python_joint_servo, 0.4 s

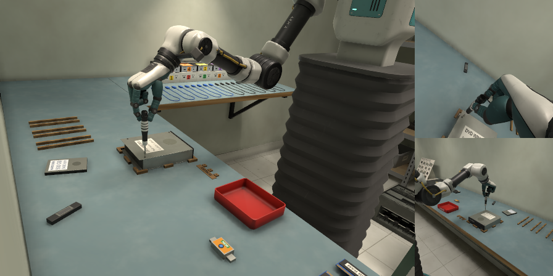R joints 23 9 89 9 -70 6, 580 -286 959, 9 6 -99, 99 -9 8, 0, tips 27 39 123, 16 60 125, 7 44 63, -10 41 57, -20 38 54. Torso joints 456. Base. Camera 978 338 1226, -66 -64 -40, -72 68 9
arm.servo_j([0.403, 0.157, 1.547, 0.150, -1.221, 0.103])
arm.gripper.move(0.000)
arm.move_thumb(0.027, 0.039, 0.123)
arm.move_index(0.016, 0.060, 0.125)
arm.move_middle(0.007, 0.044, 0.063)
arm.move_ring(-0.010, 0.041, 0.057)
arm.move_little(-0.020, 0.038, 0.054)
torso.move(0.456)
base.move(0.000, 0.000, 0.000)

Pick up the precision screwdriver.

arm.servo_j([0.465, 0.276, 1.465, 0.558, -1.277, -0.327])
arm.move_thumb(0.020, 0.064, 0.112)
arm.move_index(0.021, 0.033, 0.112)
arm.move_middle(0.007, 0.044, 0.064)
arm.move_little(-0.019, 0.038, 0.054)
